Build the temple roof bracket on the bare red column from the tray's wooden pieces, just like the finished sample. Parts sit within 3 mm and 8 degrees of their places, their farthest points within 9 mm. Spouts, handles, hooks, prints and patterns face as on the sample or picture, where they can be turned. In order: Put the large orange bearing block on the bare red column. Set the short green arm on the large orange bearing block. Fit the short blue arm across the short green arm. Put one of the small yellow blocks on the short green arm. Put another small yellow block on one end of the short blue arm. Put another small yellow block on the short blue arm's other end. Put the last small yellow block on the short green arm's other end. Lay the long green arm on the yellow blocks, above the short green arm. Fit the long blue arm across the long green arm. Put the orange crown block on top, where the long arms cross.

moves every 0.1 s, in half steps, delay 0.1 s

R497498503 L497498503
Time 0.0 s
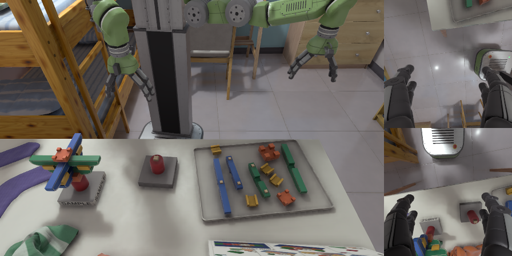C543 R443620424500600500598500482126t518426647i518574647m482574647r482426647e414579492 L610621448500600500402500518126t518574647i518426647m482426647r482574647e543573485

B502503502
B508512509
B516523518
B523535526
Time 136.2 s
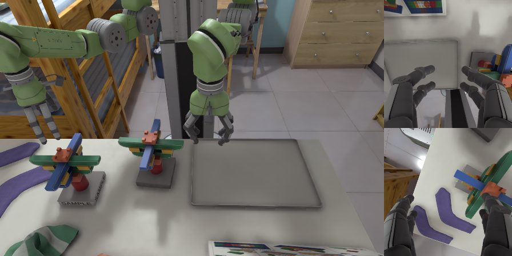C543 R389619385501600500544500410126t518426647i518574647m482574647r482426647e427579449 L508616365500600498400501510051t518534647i518467647m482467646r482533646e531570438

hold
hold
hold
hold
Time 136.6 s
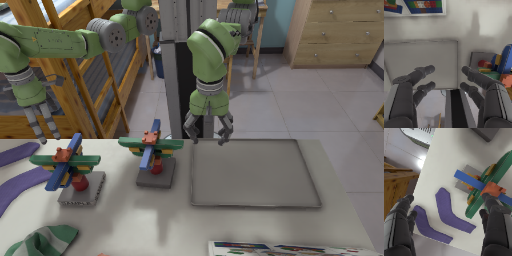C543 R389618385501600500544500410126t518426647i518574647m482574647r482426647e427579449 L508616365501600498400501510051t518534647i518467647m482467646r482533646e531570438

hold
L503498503
hold
hold
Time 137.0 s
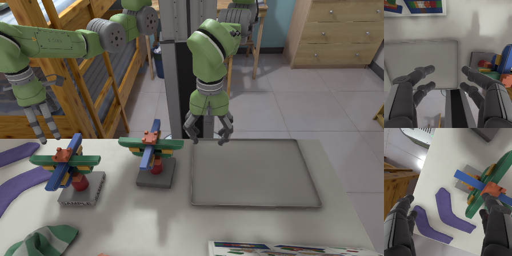C543 R389619385501600500544500410126t518426647i518574647m482574647r482426647e427579449 L508616365501600498400501510051t518534647i518467647m482467646r482533646e531570438

done
